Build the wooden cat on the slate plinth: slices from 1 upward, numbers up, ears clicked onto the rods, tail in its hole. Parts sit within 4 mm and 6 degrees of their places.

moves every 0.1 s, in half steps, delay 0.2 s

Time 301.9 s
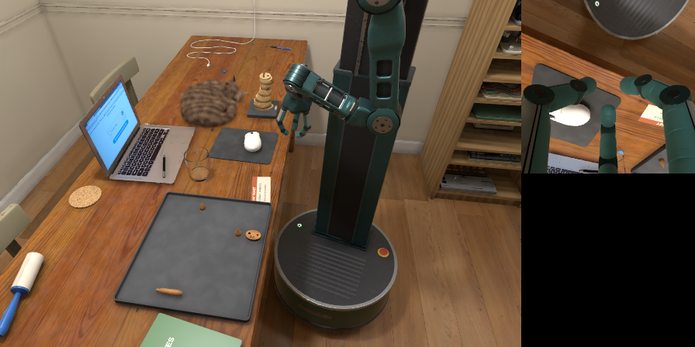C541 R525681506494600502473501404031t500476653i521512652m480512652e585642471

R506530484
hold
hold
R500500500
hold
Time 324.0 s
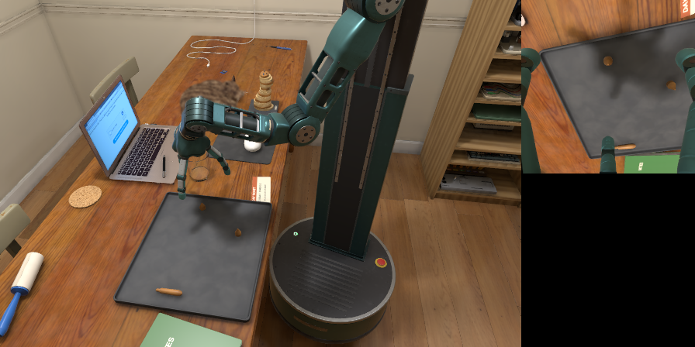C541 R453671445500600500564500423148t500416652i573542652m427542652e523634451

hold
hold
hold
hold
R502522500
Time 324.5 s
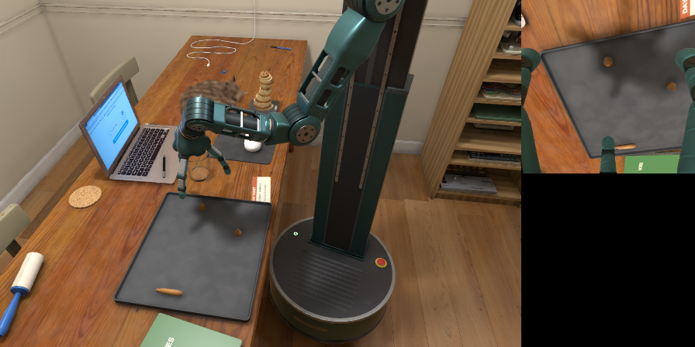C541 R453671445500600500564500423148t500416652i573542652m427542652e523634451

R502548498
R504580496
R502594496
R504588500
R502564500500498502500
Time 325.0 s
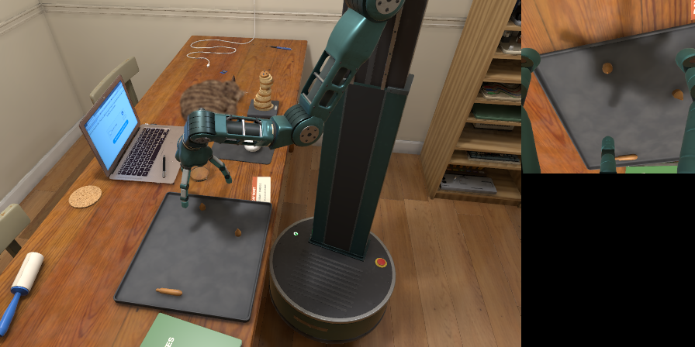C541 R453682445501600500564499423148t500416652i573542652m427542652e525635452

R500532500
hold
hold
hold
R496500496t500506500i495497500m505497500
R494500492t500511500i490494500m510494500
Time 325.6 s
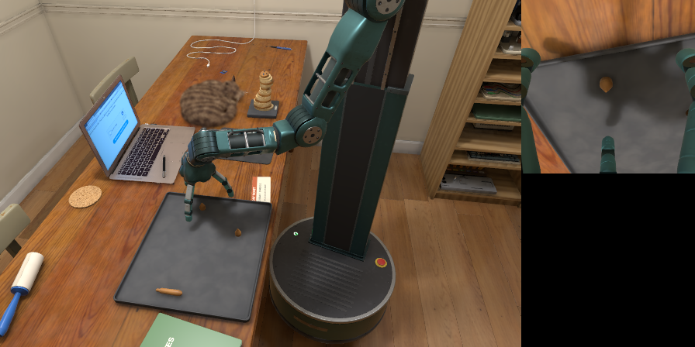C541 R453693444500600500565500424148t500416652i573542652m427542652e527636452

Rt500512500i490494500m511494500
R498500498t500509500i490494500m510494500
Rt500506500i490494500m510494500
R500502500t500505500i490494500m510494500
Rt500505500i490494500m510494500
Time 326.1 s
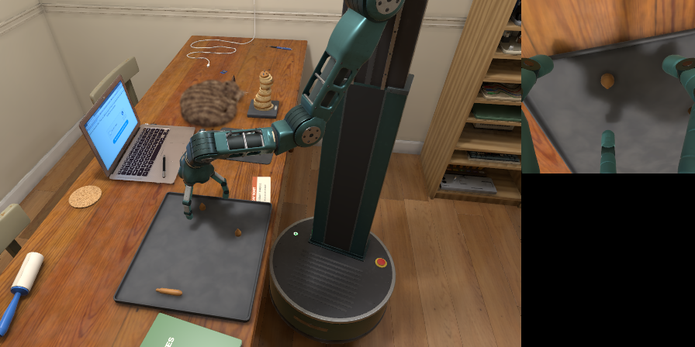C541 R452694443500600500565500424123t500429653i560535653m440535653e526636452

Rt500507500i490494500m510494500
Rt500508500i490494500m510494500
Rt500509500i490494500m510494500
Rt500509500i490494497m510494497
R500502500t500509500i490494492m510494492
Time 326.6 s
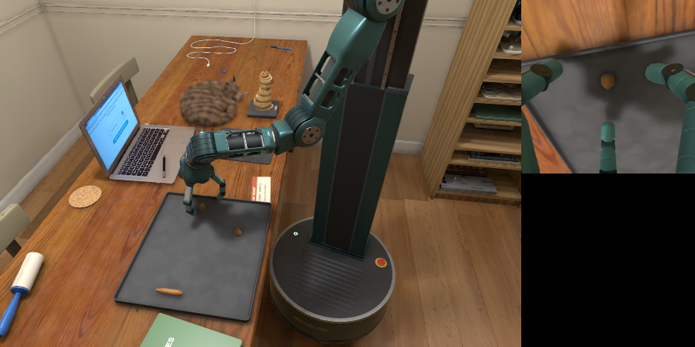C541 R452694443500600500565500424093t500439653i545526653m455526652e526636451

Rt500508500i490494488m510494488
Rt500510499i489494487m511494487
Rt500512493i490494491m510494491
R500500500t500512489i491495495m509495495
Rt500511486i492495498m508495498
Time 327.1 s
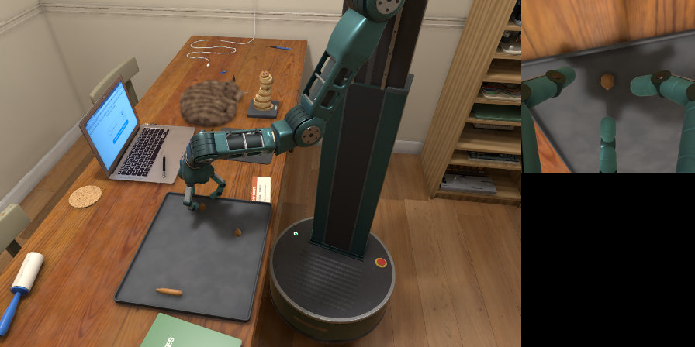C541 R452694443500600500565500424058t500454652i528516639m472516639e526636452

R500502500t500512490i495497500m505497500
Rt500510494i496498500m504498500
Rt500508498i497498500m504498500
R500500500t500505499
Rt500504500i498499500m502499500
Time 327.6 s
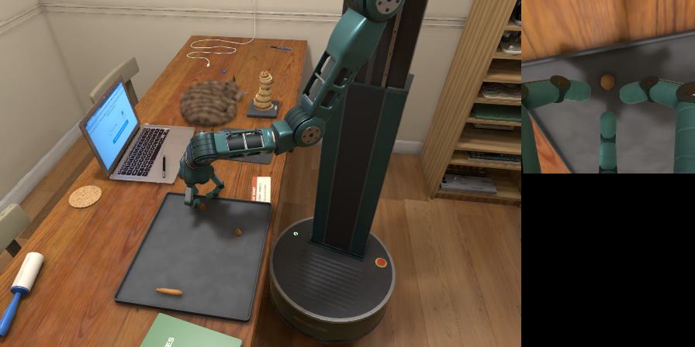C541 R452694443500600500565500424031t500472637i519511637m481511636e526636451

Rt500503500i499500500
Rt500503499i497499498m502499498
R500502500t500502500i499500500m500500501
Rt500501500i499499500m501499500
Rt500502499i497498499m503498499
R500500500t500501500i499500500m500500499
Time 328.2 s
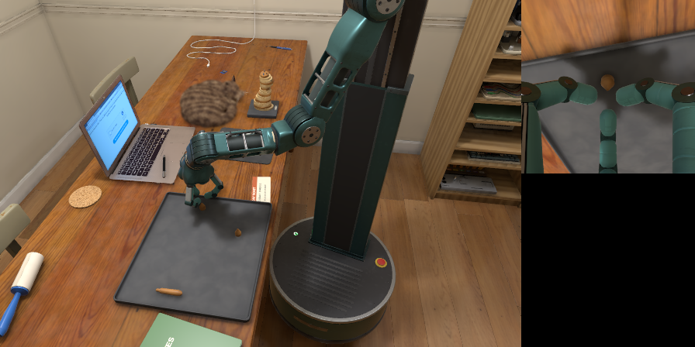C541 R452695443500600500565500424022t500479636i516509636m484509636e526636451

Rt500502500i501501500m499501500
Rt500501501i502501501
R500502500i502501501
hold
hold
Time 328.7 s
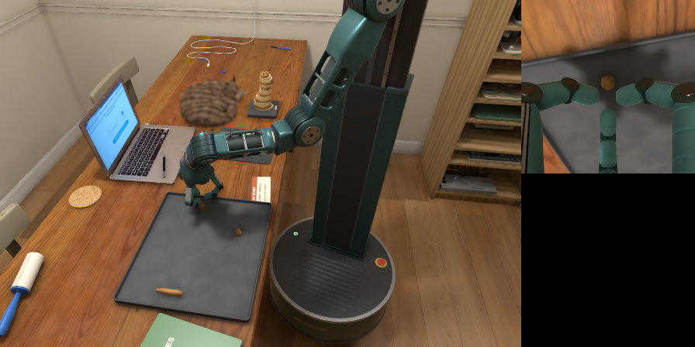C541 R452695443500600500565500424021t500481636i516509636m484509636e526636452

R500500500
hold
hold
R500502500
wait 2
R500502500
R500506500
R500512498
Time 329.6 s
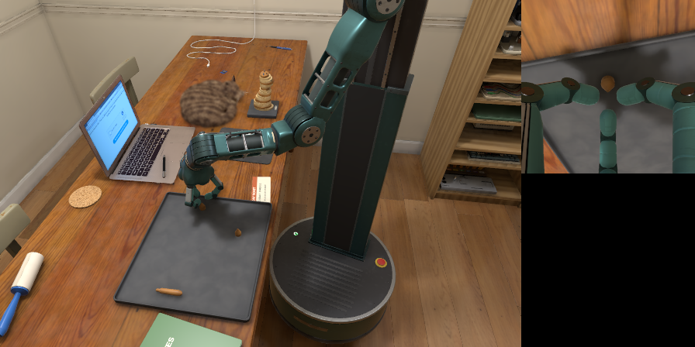C541 R452695443500600500565500424022t500481636i517510636m484510636e526636451

R500522498
R500532498
R500534500
R500528500
R500518500
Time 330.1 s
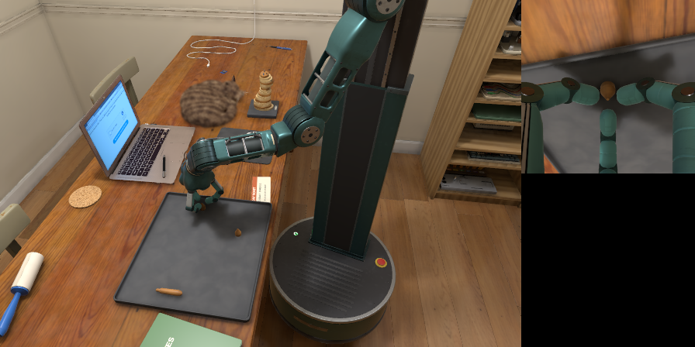C541 R452701443500600500564500424022t500481636i517510636m484510636e526636451

R500510500
hold
hold
Rt500503500i498499500m502499500
Rt500505500i496498500m504498500
Rt500505500
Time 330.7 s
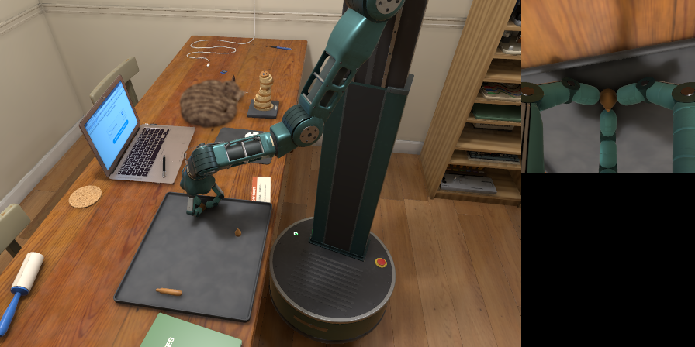C541 R452704443500600500565500424022t500481636i517510636m484510636e525635451

Rt500504500i496497500m504498500
Rt500504500i496497500m504498500
Rt500499500i499500500m500500501
Rt500501498i497499497m503499498
Rt500503496i495497495m505497495
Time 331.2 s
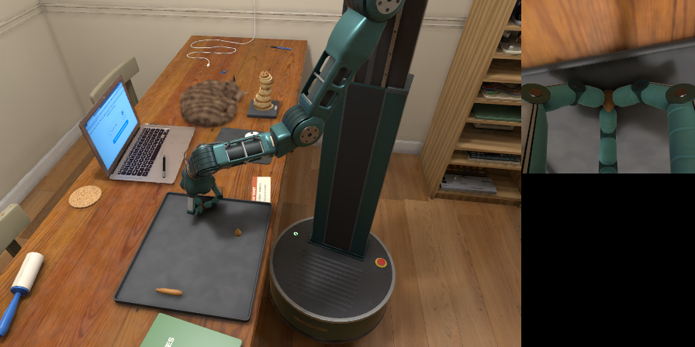C541 R452704443500600500565500424012t500486637i513507637m487507637e525635451

Rt500505497i493496495m507496495
hold
hold
R500496500
R500488500
